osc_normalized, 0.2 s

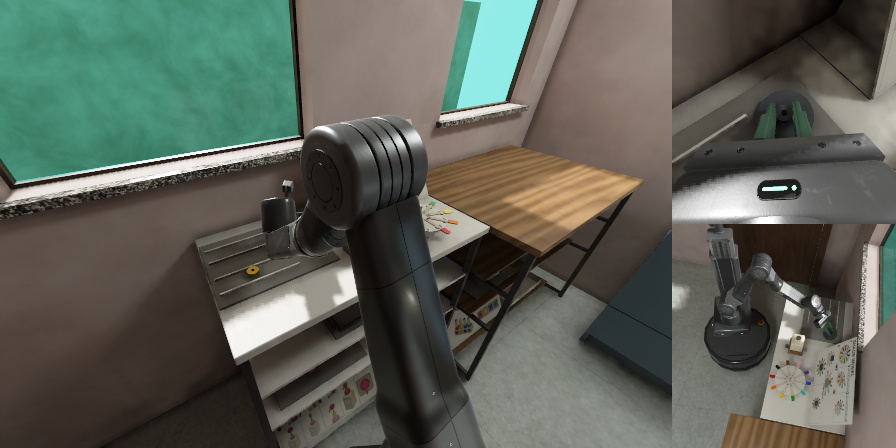R 314 618 34, 55 53 -65, 69 -73 0, 22. Base. Head 42 34. Camera -104 62 496, 62 56 -55, 67 -74 0

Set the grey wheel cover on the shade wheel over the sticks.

[0.004, 0.001, 0.054, 0.000, 0.000, 0.000, 1.00, 0.000, 0.000, 0.000, 0.000, 0.000]
